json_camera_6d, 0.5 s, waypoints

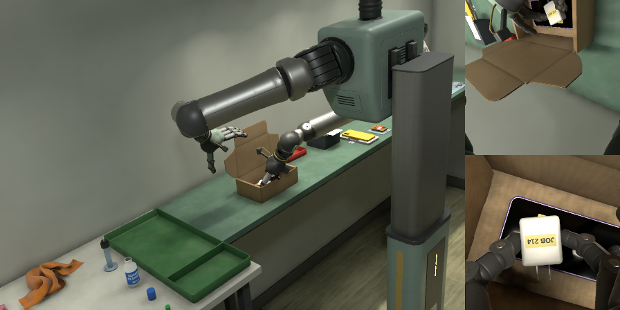R 130 111 1989, -35 69 63, 43 -48 76, 33, tips 0 -28 144, 23 77 145, 0 23 146, -23 78 145. L -18 -12 1839, 53 36 77, -59 81 3, 126, tips 0 88 137, 23 -87 139, 0 -87 139, -23 -87 139. Base. Camera 1798, -11 -91 -40
{"right": {"position": [0.130, 0.111, 1.989], "rotation": [-0.831, -0.542, 0.124, 0.428, -0.483, 0.764], "gripper": 0.033, "thumb": [0.000, -0.028, 0.144], "index": [0.023, 0.077, 0.145], "middle": [0.000, 0.023, 0.146], "ring": [-0.023, 0.078, 0.145]}, "left": {"position": [-0.018, -0.012, 1.839], "rotation": [0.611, 0.466, -0.640, -0.587, 0.809, 0.030], "gripper": 0.126, "thumb": [0.000, 0.088, 0.137], "index": [0.023, -0.087, 0.139], "middle": [0.000, -0.087, 0.139], "ring": [-0.023, -0.087, 0.139]}, "base": [0.000, 0.000, 0.000]}

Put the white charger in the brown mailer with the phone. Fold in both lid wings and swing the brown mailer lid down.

{"right": {"position": [0.131, 0.113, 1.988], "rotation": [-0.832, -0.541, 0.125, 0.428, -0.482, 0.765], "gripper": 0.038, "thumb": [0.000, -0.030, 0.145], "index": [0.023, 0.079, 0.144], "middle": [0.000, 0.026, 0.146], "ring": [-0.023, 0.080, 0.144]}, "left": {"position": [-0.018, -0.013, 1.839], "rotation": [0.609, 0.467, -0.641, -0.593, 0.805, 0.023], "gripper": 0.124, "thumb": [0.000, 0.071, 0.145], "index": [0.023, -0.067, 0.147], "middle": [0.000, -0.068, 0.147], "ring": [-0.023, -0.068, 0.147]}, "base": [0.000, 0.001, 0.001]}
